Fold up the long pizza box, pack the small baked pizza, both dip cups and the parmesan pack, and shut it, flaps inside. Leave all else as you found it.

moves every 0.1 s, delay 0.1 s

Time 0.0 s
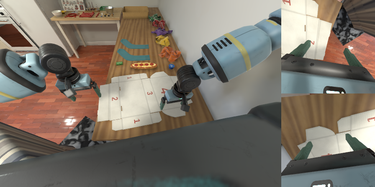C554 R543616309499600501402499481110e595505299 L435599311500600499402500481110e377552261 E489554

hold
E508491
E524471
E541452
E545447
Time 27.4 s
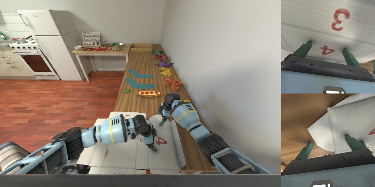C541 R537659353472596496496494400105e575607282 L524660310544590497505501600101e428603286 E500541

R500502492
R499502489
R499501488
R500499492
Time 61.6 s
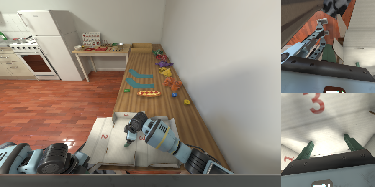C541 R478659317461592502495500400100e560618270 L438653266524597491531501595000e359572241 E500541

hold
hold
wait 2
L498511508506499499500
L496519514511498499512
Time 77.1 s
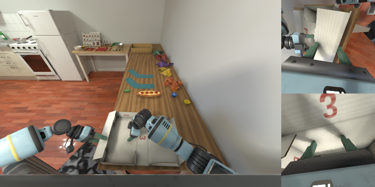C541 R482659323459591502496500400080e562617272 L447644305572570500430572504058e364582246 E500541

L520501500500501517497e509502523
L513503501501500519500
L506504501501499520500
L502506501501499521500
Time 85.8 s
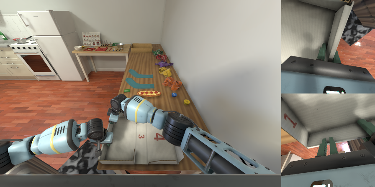C541 R452644337462593502497501400011e535585293 L448659304501600504400500503016e380591268 E500541

hold
hold
hold
hold
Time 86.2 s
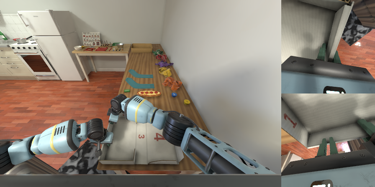C541 R452644337462593502497501400011e535585293 L448659304501600504400500503017e380591268 E500541

R502527499
hold
hold
hold
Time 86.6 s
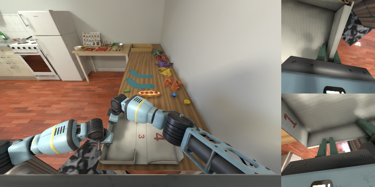C541 R452644337462592502497501400011e535585293 L448659304501600504400500503017e380591268 E500541

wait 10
R501504501 L499499498499499500496
R502483502 L498498496499498500500
R511467497e520488513 L497499497500499501494
R526464491501503499515
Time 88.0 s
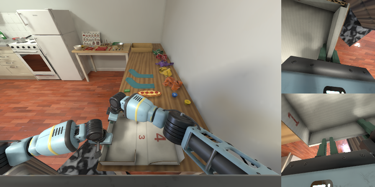C541 R454636335465594502496500400012e540582294 L448658302500600504400500502009e381590266 E500541

R532482489501516504500
R526495492502530510521e548530492
R524502493501538515500e546542481 L500503508499500499497
R525500493501542519516e545543475 L499502521500499499497
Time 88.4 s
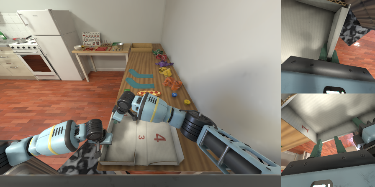C541 R464631333459590516466501406041e555587296 L448658303500600503400500502009e380591266 E500541

R527499493499542523500 L499502534500499500497
R528498492498540527516 L500501542500500500497
R528498493497538530500 L499501545500500500497
R527498492496535533515 L499502545500499500497
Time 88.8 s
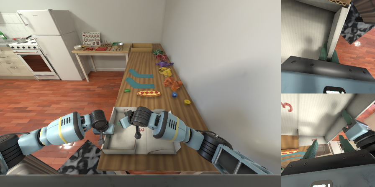C541 R476630330448573544422479442071e573606282 L448658318500600503400500502009e385590272 E500541

R527498492495532536500 L499502542500499500497
R527497492494529538500 L499501537500500500515
R521498494496521529500 L499501525
R511501497498510514500
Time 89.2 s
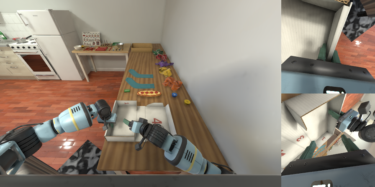C541 R488628326441548565427435481085e582623255 L447658336500600503400500501022e393590280 E500541

L500502501
L500502500500499500506
L500490500
L500471499500500500510e492486503
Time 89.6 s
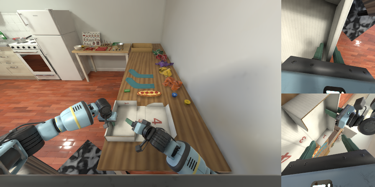C541 R489628326441544568430430485085e583626247 L448658337500600503400500501030e395590281 E500541

R500501499 L499458499e490480505
L499456499500500500515
L489460502506506498500
L471465506514515494516
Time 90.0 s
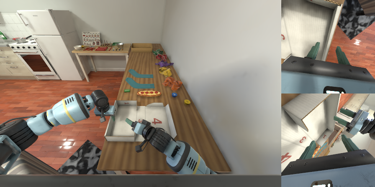C541 R489628326441544568430430485085e582626247 L447640337501600505400501502055e391583283 E500541

L458469508520521493500
L455469509524522494516
L456468509525521495500
L457468509525521497500
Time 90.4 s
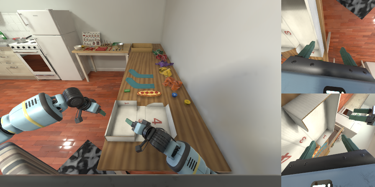C541 R489628326441544568430430485085e583626247 L430626341515593533405504532085e373575268 E500541

L468476507519515499500
L485490503509507499500
L498499501
hold
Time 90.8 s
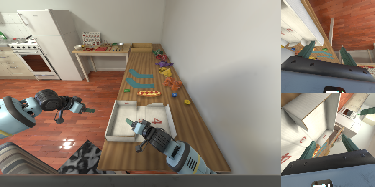C541 R489628326441544568430430485085e583626248 L419618343526583549413498549085e362567253 E500541

hold
hold
hold
R499500498 L500501499
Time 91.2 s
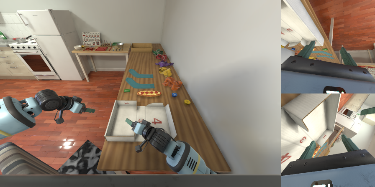C541 R489628326441544568430430485085e583626247 L419618343525583549413498549085e362567253 E500541

hold
R500500498 L500501499
hold
hold
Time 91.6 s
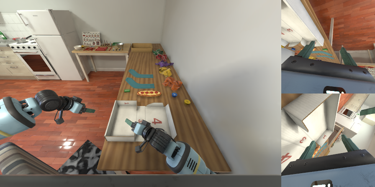C541 R489628325441544568430430485085e582626247 L419618343525583549413498549085e362567252 E500541

hold
R500500500e496502496
Re489506488
Re483509482
Re482508482
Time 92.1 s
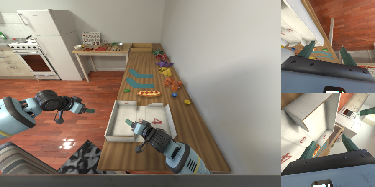C541 R489628325441544568430430485085e578629243 L419618343525583549413498549085e362567252 E500541

R500500501
hold
hold
hold
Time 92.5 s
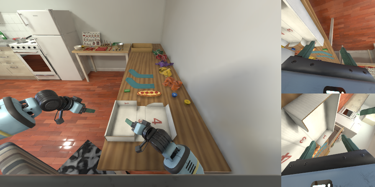C541 R489628326441544568430430485085e576629240 L419618343525583549413498549085e362567252 E500541

hold
B501499496
B506494483
B512488466
R502501502 B517482451
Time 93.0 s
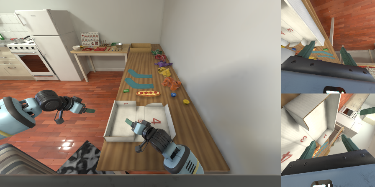C541 R489628326441544568430430485085e578630241 L419618343526583549413498549085e364567257 E500541

B520478440
B522476435
B521477436
B519480443
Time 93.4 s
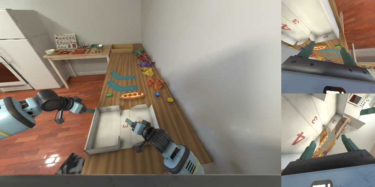C541 R489628325441544568430430485085e578629240 L419618343525583549413498549085e364567257 E500541

B515485456
B509490472
B504496487
B503500489
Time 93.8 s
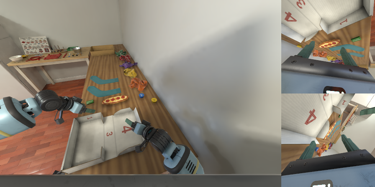C541 R489628325441544567430430485085e576629240 L419618343525584549413498549085e361567252 E500541

B507501478
B513500461
R501501503500500500500 B518498446
B521497436
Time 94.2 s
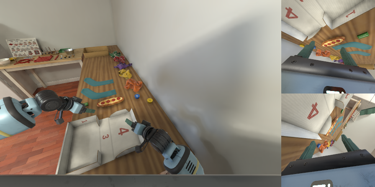C541 R489628326441544568430430485085e577630240 L419618343525583549413498549085e363567257 E500541

B522497432
R500500499 B522498430
B521498434
B519498441
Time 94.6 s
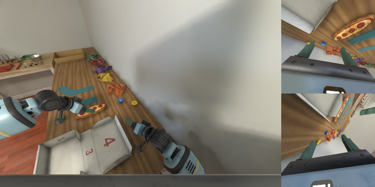C541 R489628326441544568430430485085e576629240 L419618343525583549413498549085e362567252 E500541

B515499453
B510499467
B505499483
hold
